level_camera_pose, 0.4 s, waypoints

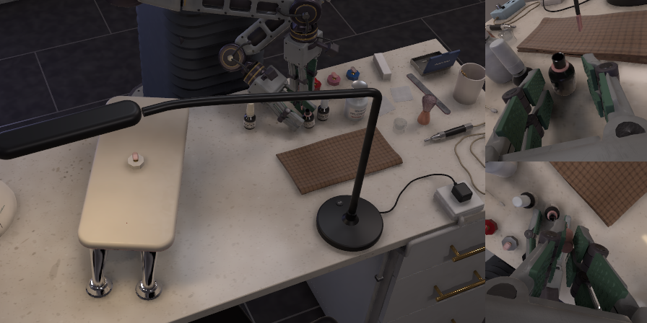R 187 1259 1388, 6 100 -4, -64 1 -77, 12. L 198 1392 1415, 76 39 -52, -57 0 -82, 48. Camera 2183, 3 74 67, 100 -3 0
R547815597506600496436501423012 L550848604576539448443500418048

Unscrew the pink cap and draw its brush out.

R538822571517592464410500456000 L548847605576539448443500418048
